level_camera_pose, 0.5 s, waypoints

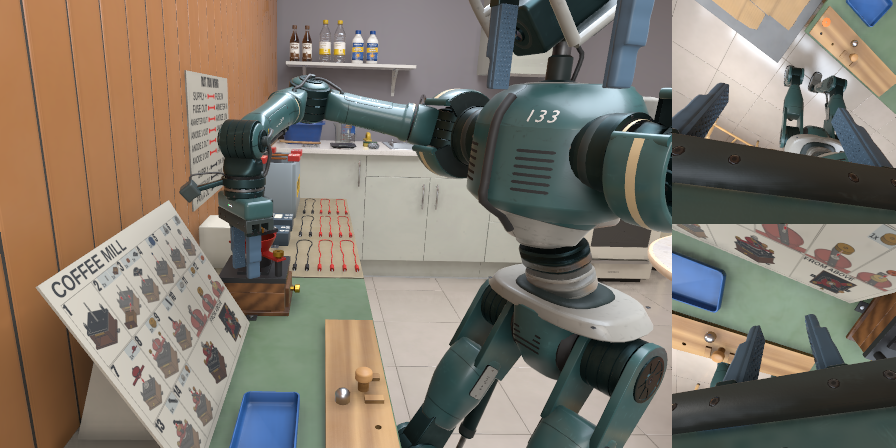R -144 275 723, 0 100 1, -59 -1 81, 44. L 182 -25 409, 0 100 0, -43 0 90, 110. Base. Camera 1224, 1 26 96, 100 -3 0
R464569431500600501441499581044 L546494352500600500457500590110 B500500500

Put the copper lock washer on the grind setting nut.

R481580409500600500435500576044
